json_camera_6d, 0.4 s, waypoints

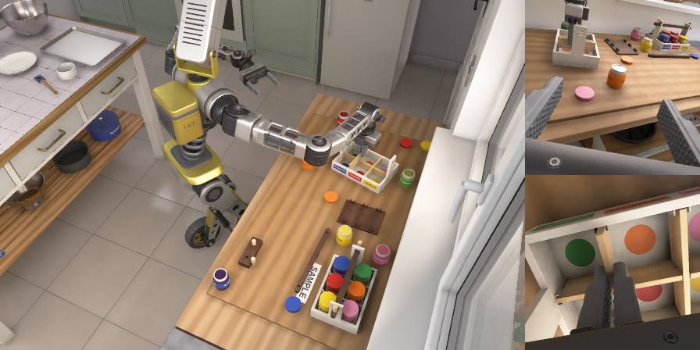R 391 -86 1760, 4 67 74, 77 46 -45, 5. L 18 -365 1857, 60 68 -42, -80 46 -38, 90. Base. Camera 1328, -4 -67 -74
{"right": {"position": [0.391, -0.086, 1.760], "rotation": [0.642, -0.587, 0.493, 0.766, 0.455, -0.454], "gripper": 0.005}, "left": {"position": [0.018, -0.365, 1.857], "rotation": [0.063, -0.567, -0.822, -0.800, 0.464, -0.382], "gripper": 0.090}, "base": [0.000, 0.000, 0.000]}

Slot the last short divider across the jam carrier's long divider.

{"right": {"position": [0.391, -0.070, 1.779], "rotation": [0.642, -0.587, 0.493, 0.765, 0.456, -0.454], "gripper": 0.000}, "left": {"position": [0.018, -0.365, 1.857], "rotation": [0.064, -0.566, -0.822, -0.799, 0.464, -0.382], "gripper": 0.090}, "base": [0.000, 0.000, 0.000]}
